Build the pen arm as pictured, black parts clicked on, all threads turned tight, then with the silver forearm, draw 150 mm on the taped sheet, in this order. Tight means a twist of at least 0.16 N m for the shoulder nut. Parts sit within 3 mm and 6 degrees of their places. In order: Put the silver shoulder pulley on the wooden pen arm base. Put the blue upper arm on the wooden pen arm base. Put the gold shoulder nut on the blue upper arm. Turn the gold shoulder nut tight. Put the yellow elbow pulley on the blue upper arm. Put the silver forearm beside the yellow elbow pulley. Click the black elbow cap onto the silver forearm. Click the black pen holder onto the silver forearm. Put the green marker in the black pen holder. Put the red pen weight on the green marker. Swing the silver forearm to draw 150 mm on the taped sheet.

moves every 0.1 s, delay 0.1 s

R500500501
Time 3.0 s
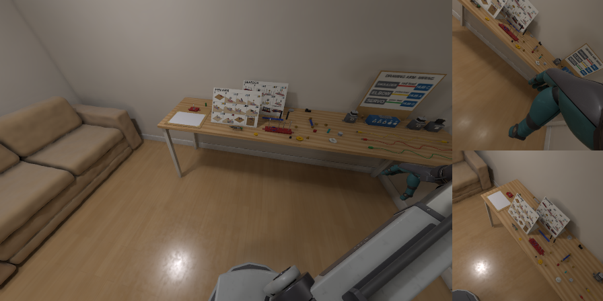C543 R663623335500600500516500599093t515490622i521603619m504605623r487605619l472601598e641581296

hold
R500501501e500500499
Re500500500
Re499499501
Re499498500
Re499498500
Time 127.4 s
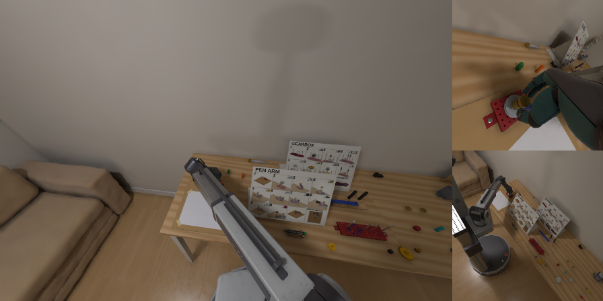C543 R486702399500600500591500541034t515523622i523572623m506573622r491531578l482531569e476647364

R501497501t500497500i500503500m500502501l500501502
R500488502t500494500i500507500m500506501
R502478503t500494500m500506500
R511468501500501501500
R525463498
R541465495500502500500
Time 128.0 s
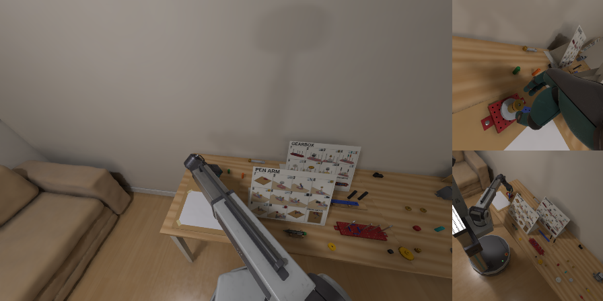C543 R488692399499600500591500541047t515517622i524578623m506579623r491531578l482532570e480636364

R551472493
R552480494
R546485495
R534489496
R523491498500501499500
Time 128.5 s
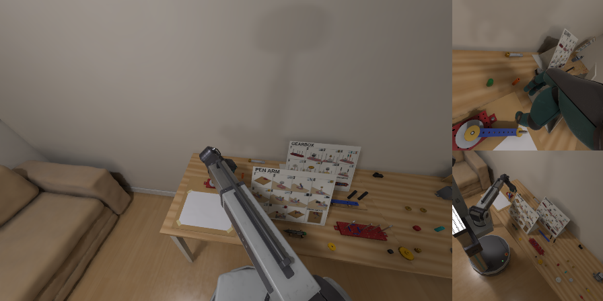C543 R511680396499600500592501539047t515517622i524579623m506579623r491531578l482532570e500627359

R511495500
hold
R501500500
hold
hold
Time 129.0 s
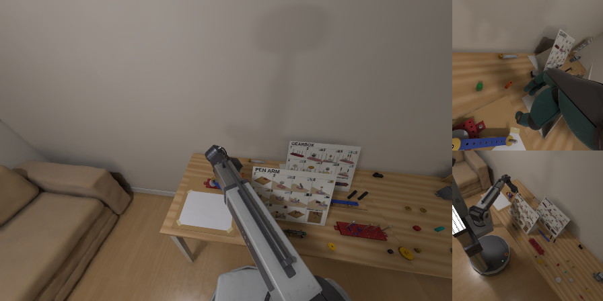C543 R515678395500600500592500539047t515517622i524579623m506579623r491531578l482532570e502626359

hold
B498502500
B493507501
B487514502
B480521503
B474527503
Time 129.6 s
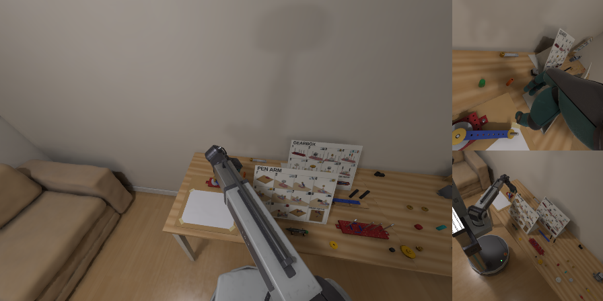C543 R506677390500600500592500539047t515517622i524579623m506579623r491531578l482532570e492625353

B470532504
B467536504
B464538504
B463539504
B464538505
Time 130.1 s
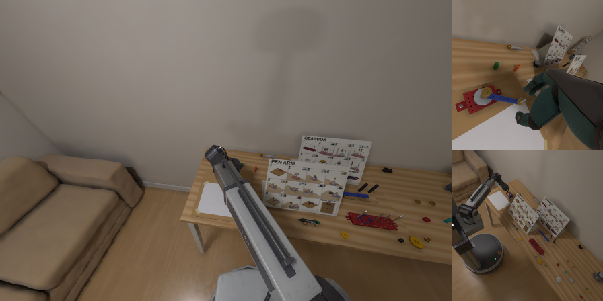C543 R505677393500600500592500540047t515517622i524579623m506579623r491531578l482532570e492625356

R502500501 B467536505
B470532504
B475527503
B480521502
B487514502
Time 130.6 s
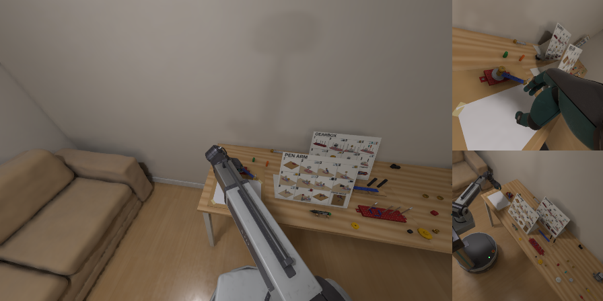C543 R506677390500600500592500539047t515517622i524579623m506579623r491531578l482532570e493626354

hold
hold
hold
hold
hold
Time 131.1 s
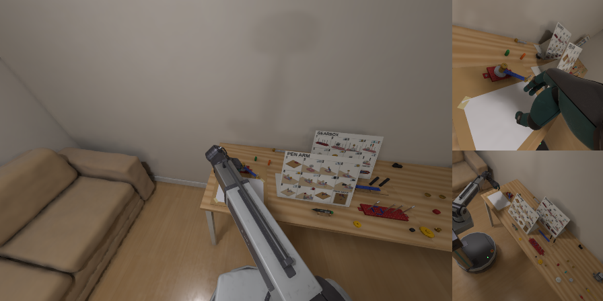C543 R507677392500600500592500538047t515517622i524579623m506579623r491531578l482532570e494625355

hold
hold
R511500498499501500500
R522500494498501500500
R537500490497502501500
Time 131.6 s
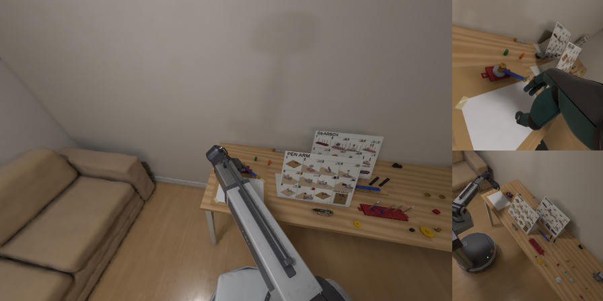C543 R512677391500600499593500538047t515517622i524579623m506579623r491531578l482532570e497625355

R547500487496503501500
R557500485495503501500
R561499485495503501500
R564498486495503501500
R564497487496503500500
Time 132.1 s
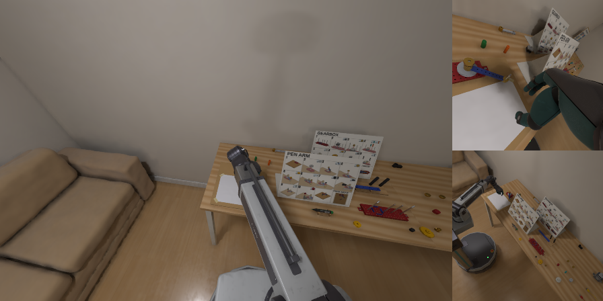C543 R540677383497600491594506533047t515517622i524579623m506579623r491531578l482532570e522624350

R564497489497503500500
R565498490497502500500
R565498490497502500500
R565499490498502499500
R565500490498502499500
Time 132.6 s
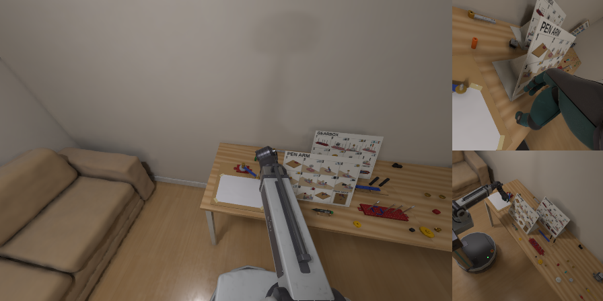C543 R572676376495599486596508528047t515517622i524579623m506579623r491531578l482532570e548622347

R565501488
R564503486
R564505484
R563506483
R562508480
